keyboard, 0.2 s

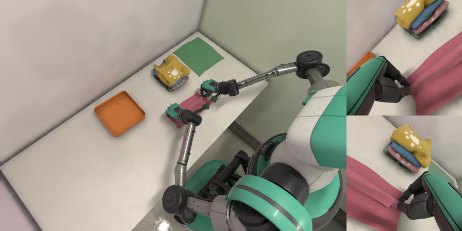R 264 944 633, -4 100 5, -68 -6 73, 0, tips 15 39 124, 17 53 126, 6 45 63, -10 43 56, -22 42 51. L 103 949 492, -3 100 5, 58 6 -82, 0, tips 13 -40 125, 17 -53 126, 6 -45 63, -10 -43 56, -22 -42 51. Base. Camera 992, 9 88 46, 100 -10 0

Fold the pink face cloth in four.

R> a3 f5 w3 L> a3 f6 w3
